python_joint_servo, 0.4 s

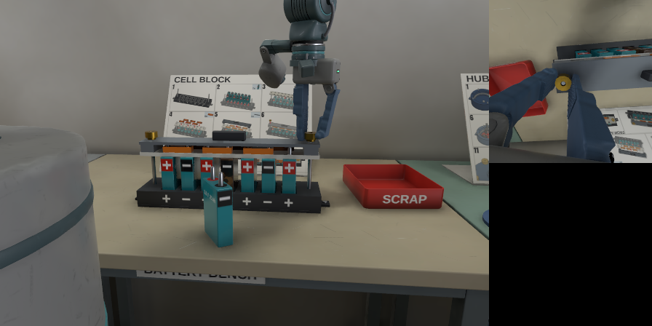R joints 52 47 89 0 45 -18, 411 -486 951, 0 0 -100, 57 82 0, 24. Torso joints 264. Base. Camera -311 -275 1079, 96 -11 -25, -12 -99 -1
arm.servo_j([0.908, 0.815, 1.545, 0.005, 0.778, -0.305])
arm.gripper.move(0.024)
torso.move(0.264)
base.move(0.000, 0.000, 0.000)

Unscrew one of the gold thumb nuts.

arm.servo_j([0.920, 0.802, 1.572, 0.003, 0.769, -1.264])
arm.gripper.move(0.000)
